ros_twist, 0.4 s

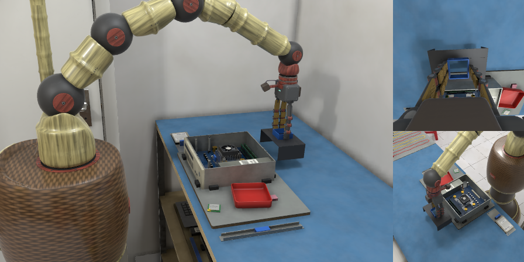R 768 130 119, -1 -1 -100, 4 -100 0, 54. Camera 184 -1145 686, 19 90 -39, 98 -20 1

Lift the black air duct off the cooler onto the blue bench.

twist: {linear: {x: -0.001, y: -0.001, z: -0.032}, angular: {x: 0.00, y: 0.00, z: 0.00}}
gripper: {position: 0.050}
